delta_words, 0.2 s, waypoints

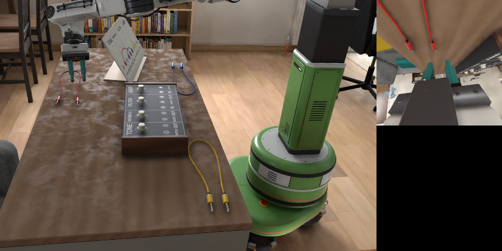R -368 567 1278, 20 76 -62, 95 0 30, 30. Base. Camera 655, 3 50 86, 100 -6 0

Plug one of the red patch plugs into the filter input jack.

R left 11 down 20 away 8 tipnear 4 cw 3 tipright 1 B500500500
